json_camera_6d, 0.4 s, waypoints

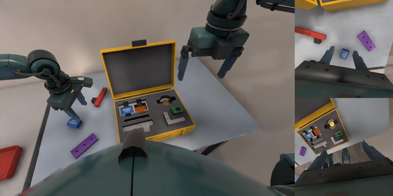R 155 -68 360, 0 64 77, 100 -6 5, 110. L -264 45 489, 3 64 77, -10 77 -63, 58. Base. Head -5 50. Camera 507, 0 -64 -77
{"right": {"position": [0.155, -0.068, 0.360], "rotation": [-0.080, -0.769, 0.634, 0.997, -0.061, 0.051], "gripper": 0.110}, "left": {"position": [-0.264, 0.045, 0.489], "rotation": [0.994, 0.059, -0.092, -0.104, 0.767, -0.633], "gripper": 0.058}, "base": [0.000, 0.000, 0.000], "head": [-0.080, 0.881]}

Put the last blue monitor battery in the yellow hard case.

{"right": {"position": [0.155, -0.068, 0.360], "rotation": [-0.080, -0.769, 0.634, 0.997, -0.062, 0.051], "gripper": 0.110}, "left": {"position": [-0.319, 0.079, 0.515], "rotation": [0.975, 0.168, -0.145, -0.222, 0.750, -0.623], "gripper": 0.058}, "base": [0.000, 0.000, 0.000], "head": [-0.080, 0.881]}
